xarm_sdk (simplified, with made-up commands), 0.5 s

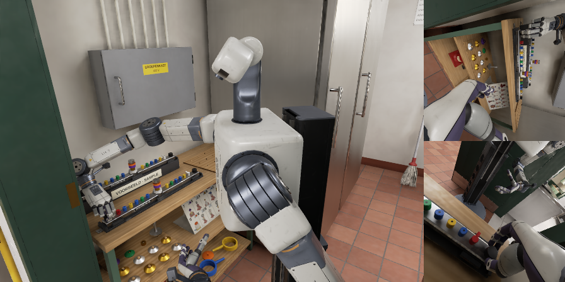R 569 -241 50, 0 0 -100, -76 65 0, 22, tips 15 28 125, 24 65 126, 6 64 126, -10 40 66, -22 39 59. L 216 -46 53, -29 -92 26, -64 38 66, 96, tips 15 12 123, 21 -106 124, 4 -106 125, -13 -107 122, -28 -104 102. Base. Camera 176 641 662, -5 -94 -34, -100 7 -4
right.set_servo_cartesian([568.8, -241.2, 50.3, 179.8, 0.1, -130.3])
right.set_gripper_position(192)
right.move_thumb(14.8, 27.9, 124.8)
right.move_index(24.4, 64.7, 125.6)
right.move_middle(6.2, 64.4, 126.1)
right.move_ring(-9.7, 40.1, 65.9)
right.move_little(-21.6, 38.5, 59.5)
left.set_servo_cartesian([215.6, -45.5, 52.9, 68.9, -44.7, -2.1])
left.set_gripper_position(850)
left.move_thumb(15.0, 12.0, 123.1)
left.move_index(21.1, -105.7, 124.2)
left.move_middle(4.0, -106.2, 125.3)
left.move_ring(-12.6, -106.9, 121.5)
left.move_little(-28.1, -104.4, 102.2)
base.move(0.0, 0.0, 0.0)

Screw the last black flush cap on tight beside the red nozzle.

right.set_servo_cartesian([568.3, -241.7, 49.7, 180.3, 0.1, -174.6])
right.set_gripper_position(38)
right.move_thumb(17.2, 46.4, 119.4)
right.move_index(22.9, 56.2, 123.4)
right.move_middle(6.2, 56.1, 122.4)
right.move_ring(-9.7, 40.1, 62.1)
right.move_little(-20.5, 38.7, 56.4)
left.set_servo_cartesian([215.4, -45.7, 53.2, 69.0, -44.7, -2.1])
